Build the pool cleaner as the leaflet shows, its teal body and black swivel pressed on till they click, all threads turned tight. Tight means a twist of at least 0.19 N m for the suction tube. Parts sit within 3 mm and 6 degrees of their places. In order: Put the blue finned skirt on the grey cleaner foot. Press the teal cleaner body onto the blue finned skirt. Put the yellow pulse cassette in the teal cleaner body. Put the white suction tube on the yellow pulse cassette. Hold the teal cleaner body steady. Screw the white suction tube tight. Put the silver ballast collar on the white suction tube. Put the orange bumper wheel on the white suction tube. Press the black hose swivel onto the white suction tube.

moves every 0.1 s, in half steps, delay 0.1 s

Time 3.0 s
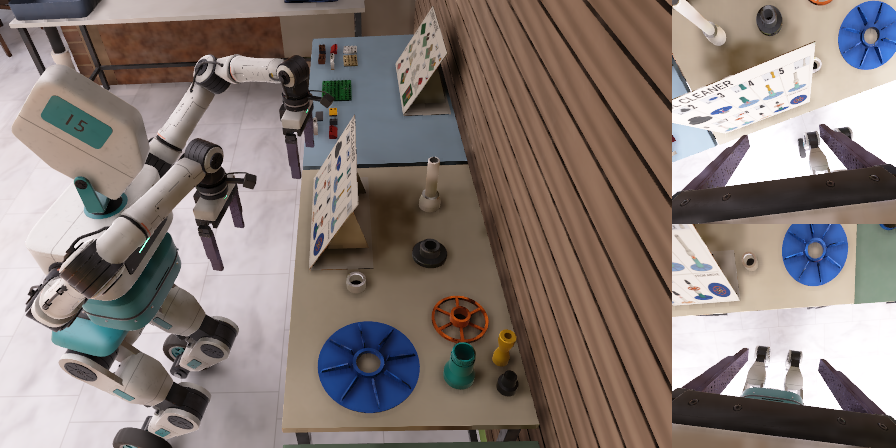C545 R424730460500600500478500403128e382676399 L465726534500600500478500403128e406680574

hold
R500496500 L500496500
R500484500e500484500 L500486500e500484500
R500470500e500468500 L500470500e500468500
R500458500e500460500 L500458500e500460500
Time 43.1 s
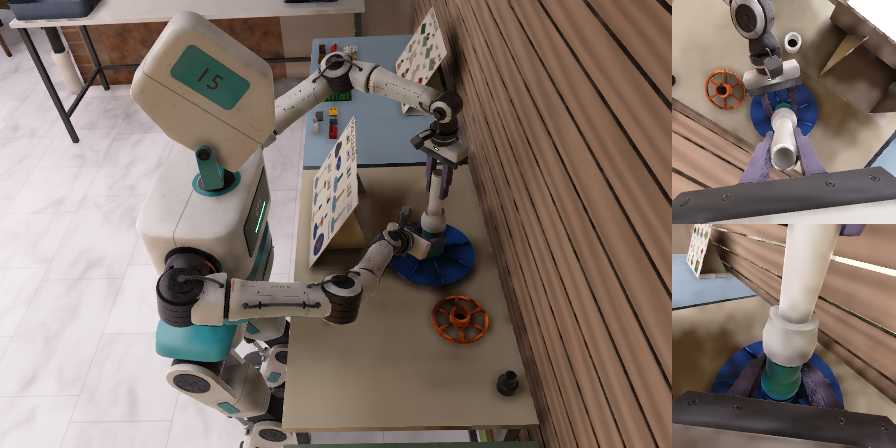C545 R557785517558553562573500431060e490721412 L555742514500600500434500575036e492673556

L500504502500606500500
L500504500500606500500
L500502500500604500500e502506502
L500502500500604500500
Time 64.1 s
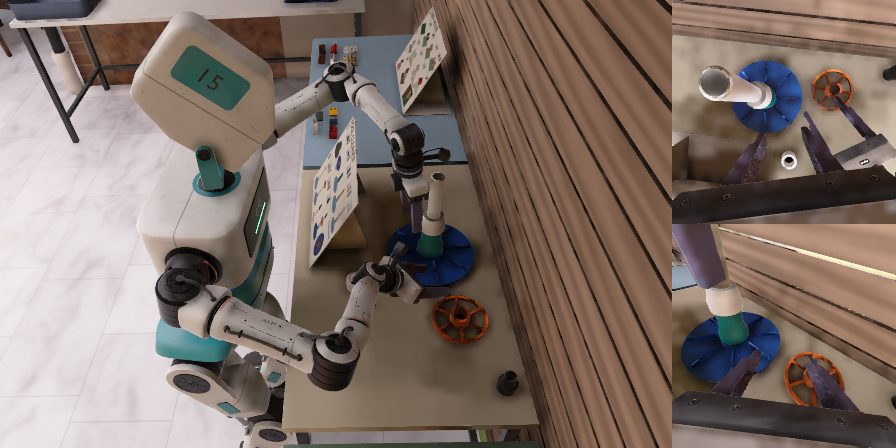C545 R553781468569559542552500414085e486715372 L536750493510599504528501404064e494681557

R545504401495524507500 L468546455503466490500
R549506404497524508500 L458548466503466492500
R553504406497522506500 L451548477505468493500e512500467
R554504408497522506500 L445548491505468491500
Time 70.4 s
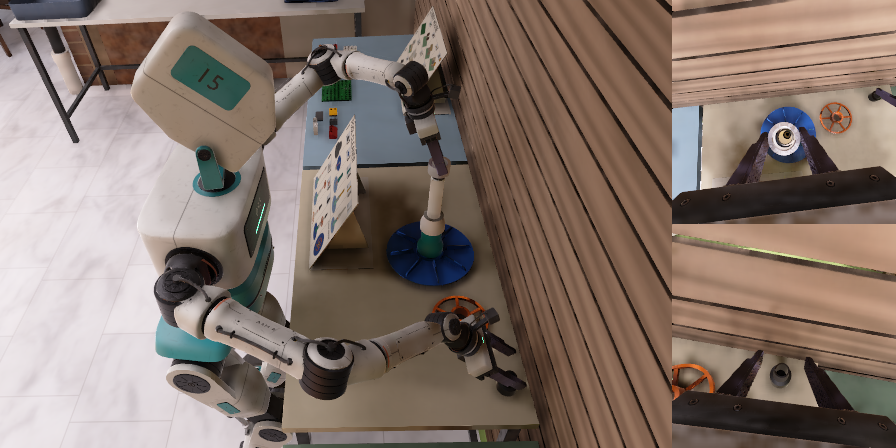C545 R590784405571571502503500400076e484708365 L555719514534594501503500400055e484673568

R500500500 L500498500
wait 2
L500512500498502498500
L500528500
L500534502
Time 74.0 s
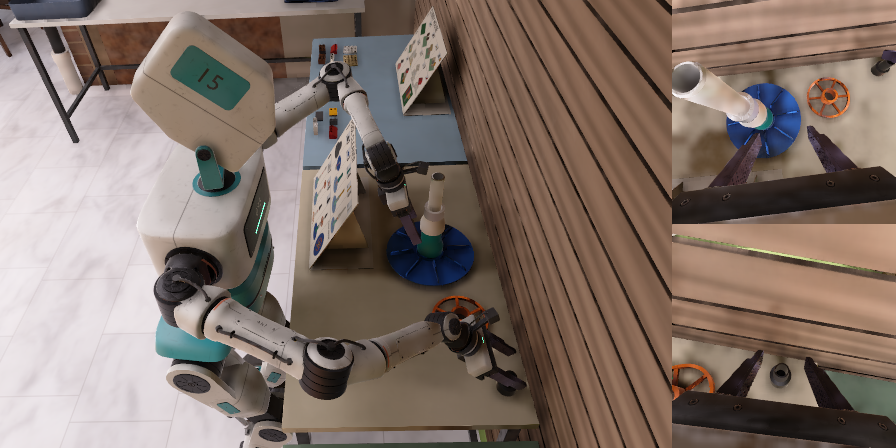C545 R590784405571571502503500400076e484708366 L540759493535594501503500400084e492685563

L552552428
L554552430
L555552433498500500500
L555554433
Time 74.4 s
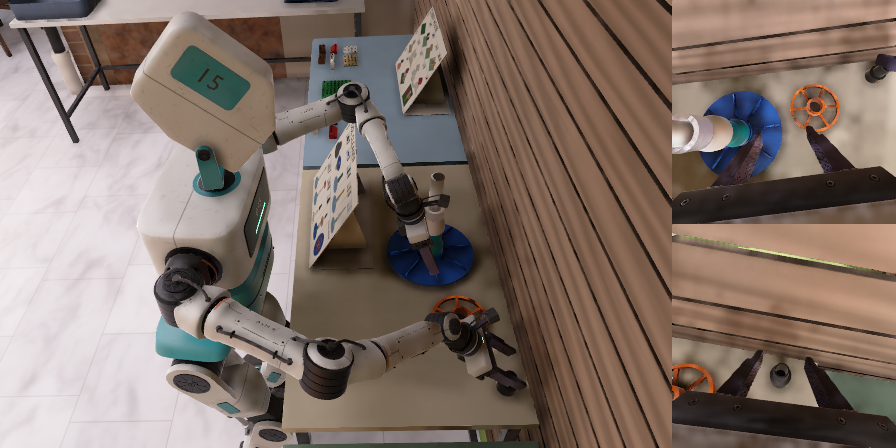C545 R590784405571571502503500400076e484708366 L551771477534594502503501400080e502691545

L555556433
L553556436
L548554442
L538546455
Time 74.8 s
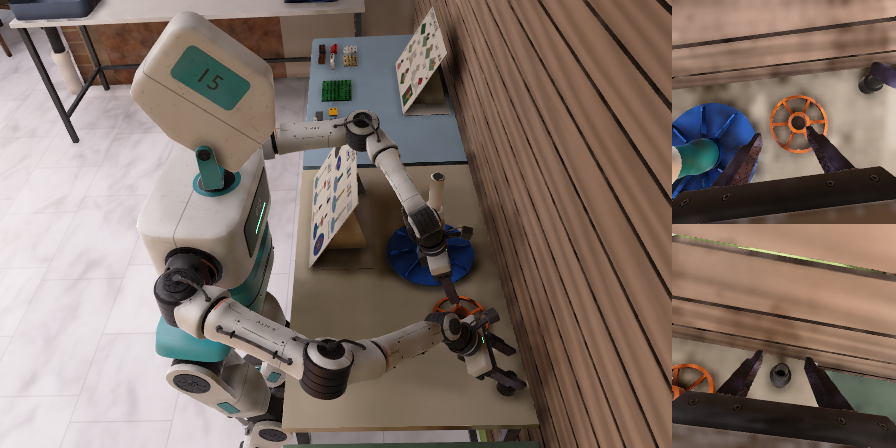C545 R590784405571571502503500400076e484708366 L562783462533594501503500400080e506700526

L526538473
L516526488
L509512495
hold
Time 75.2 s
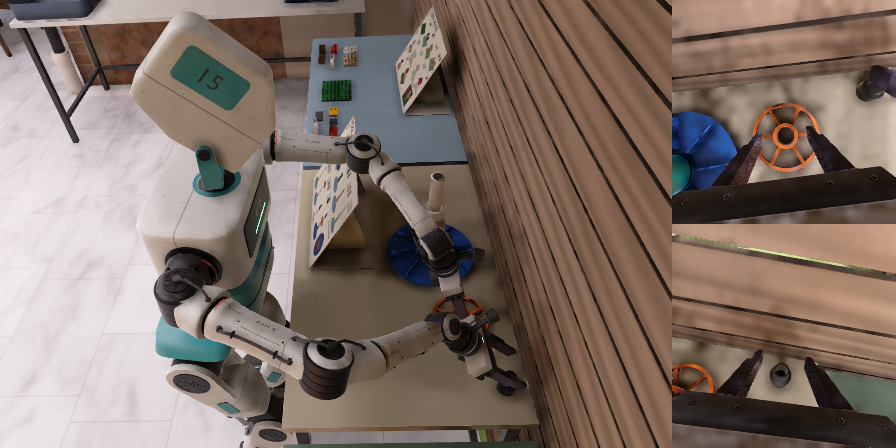C545 R590784405571571502503500400076e484708366 L568791455534594501503500400080e506707515

hold
hold
hold
L500512502
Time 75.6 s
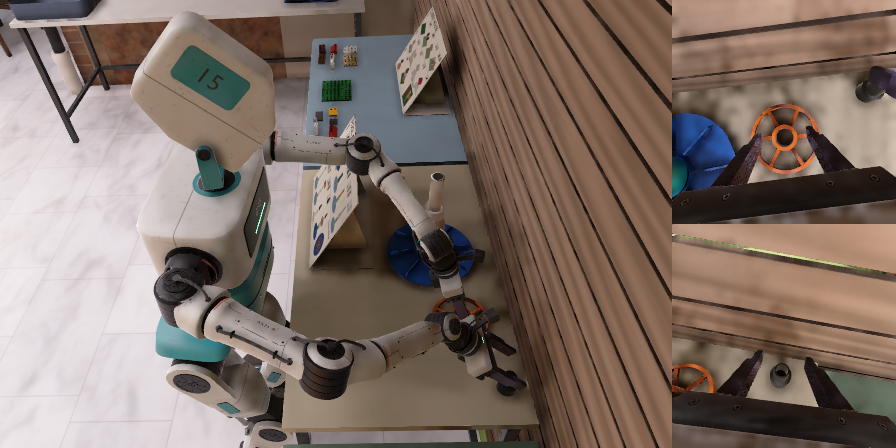C545 R590784405571571502503500400076e484708366 L568792455534594501503500400080e506707514

L500524502
L500532500
L500532500
L500530500
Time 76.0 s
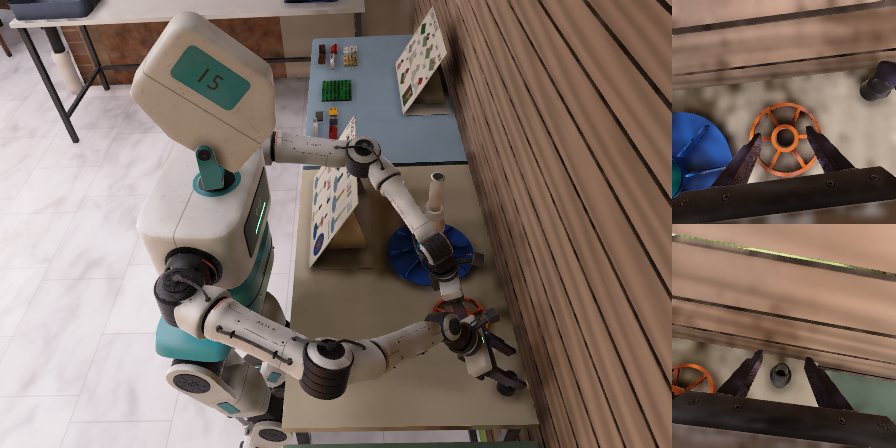C545 R590784405571571502503500400076e484708366 L569796455534594501503500400080e505710514

L500522500
L500512500
L500504500
hold
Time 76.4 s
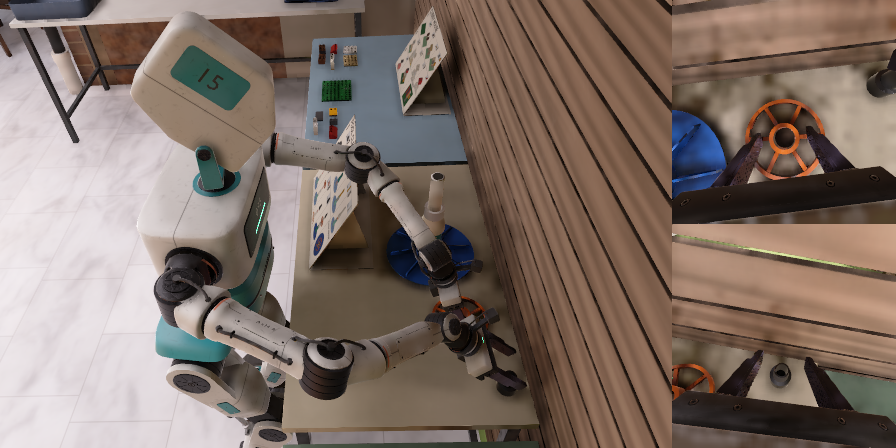C545 R590784405571571502503500400076e484708366 L569801455534594501503500400080e505713513

hold
L500500500500500500460
L500498500500500500460
L500498500500500500460
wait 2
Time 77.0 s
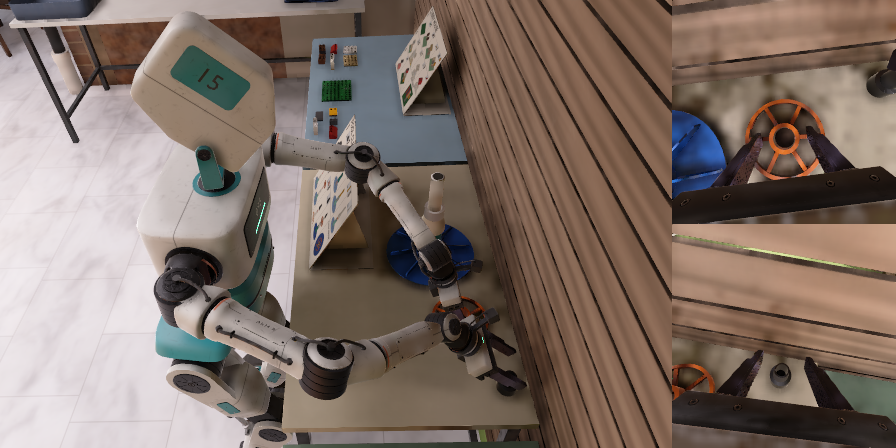C545 R590784405571571502503500400076e484708366 L568801455534594501503500400080e505712513

L500500500500500500460
L500500500500500500490
L500500500500500500490
L500498500500500500490
L500480500
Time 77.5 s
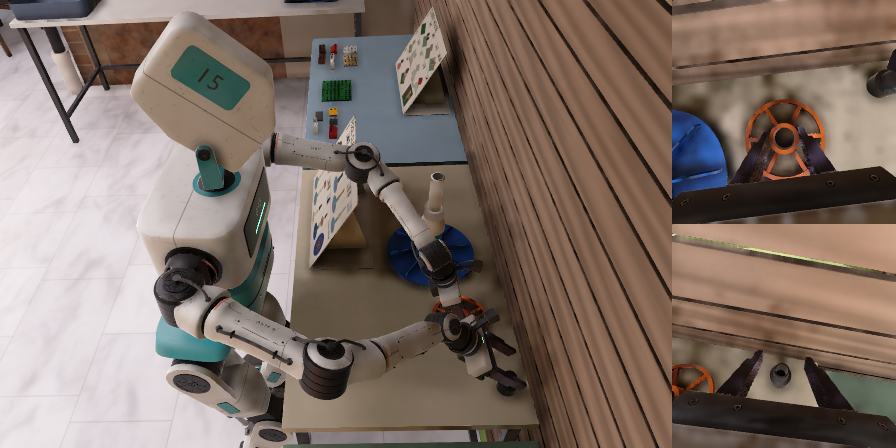C545 R590784405571571502503500400076e484708366 L568801455534594501503500400051e505712513

L500456500
L500430500
L499412504
L499400506
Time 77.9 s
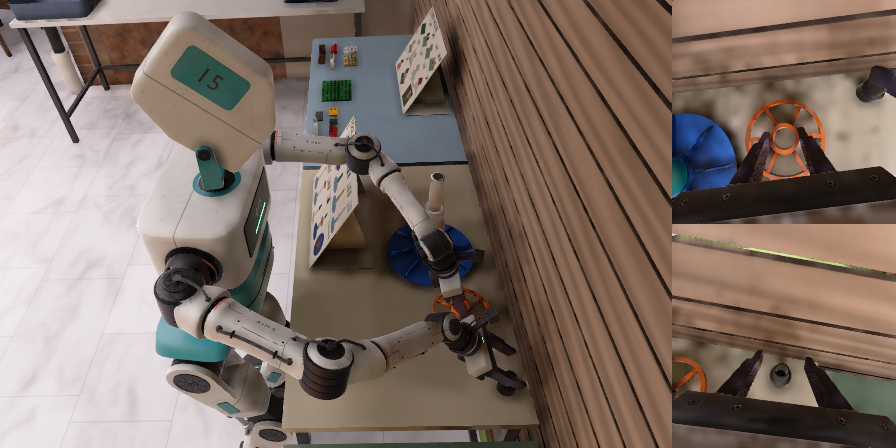C545 R590784405571571502503500400076e484708366 L569789455535594501503500400051e506707515

L499394508
L496392512
L496394514
L495396520
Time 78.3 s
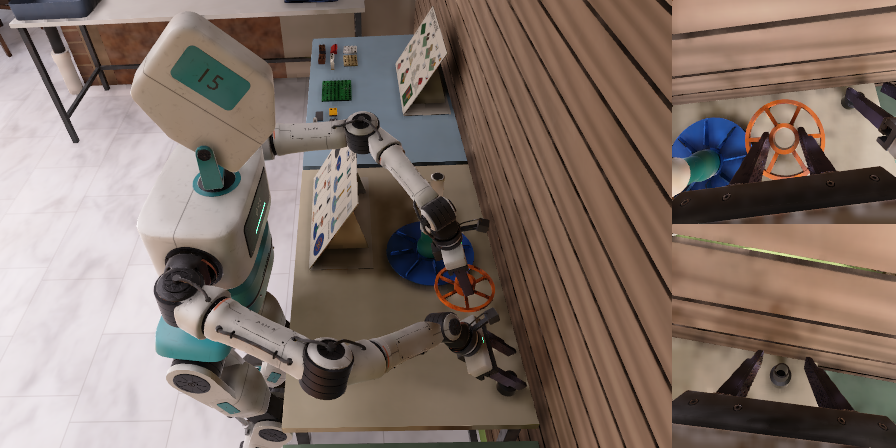C545 R590784405571570502503500400076e484708366 L568769457535594501503500400051e506695520

L495396524
L494398529
L491400535
L490404547
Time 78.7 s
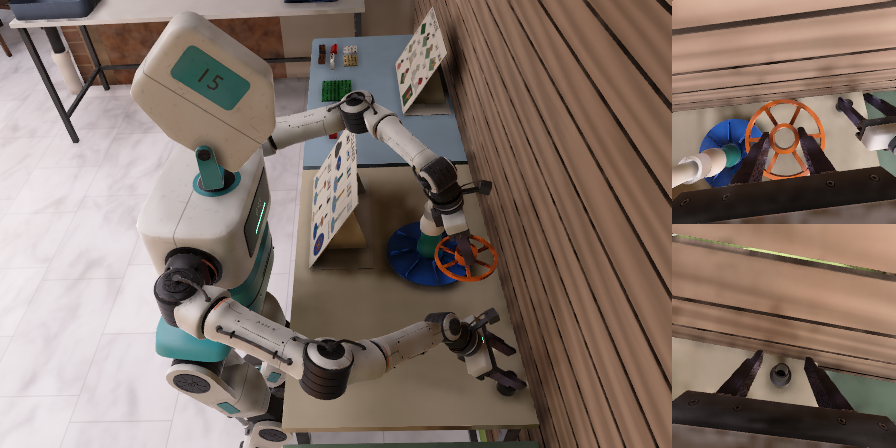C545 R590784405571570502503500400076e484708366 L567743463535594501503500400051e504683526

L488410557
L485420567e477458551
L484432579
L480446588
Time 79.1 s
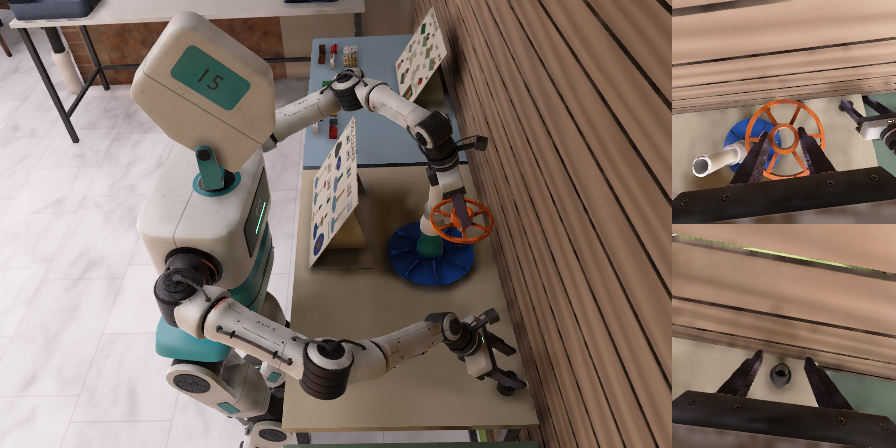C545 R590784405571570502503500400076e484708365 L564724477535594501503500400051e500674536

L479460596
L479470600
L477476600
L477492596
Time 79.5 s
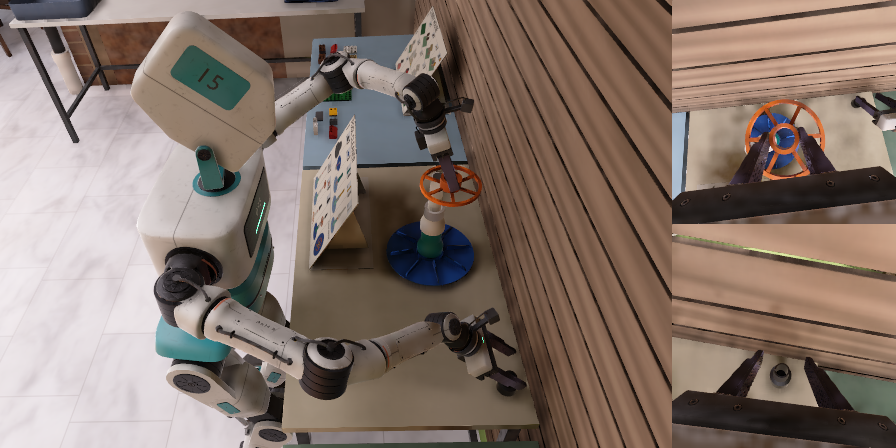C545 R590784405571570502503500400076e484708366 L560716495535594500503499400051e493671553

L481508586
L488524557
L494530528
L499522510
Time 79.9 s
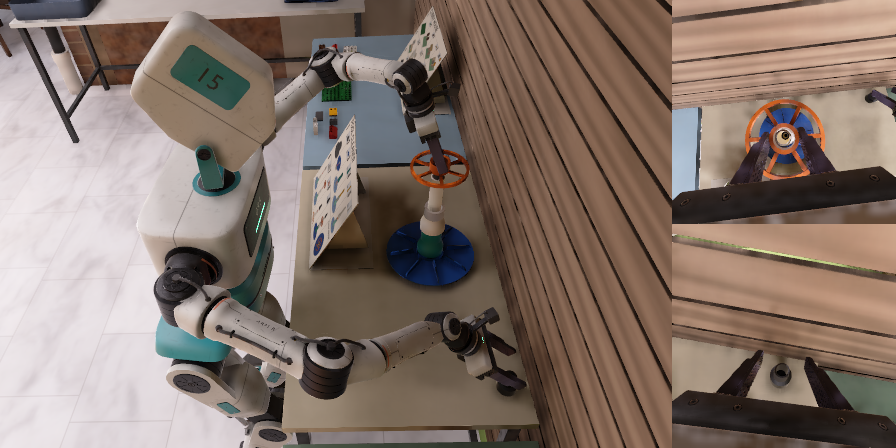C545 R590784405571570502503500400076e484708366 L555718514534594500503499400051e485675567

hold
hold
hold
hold
L500512498
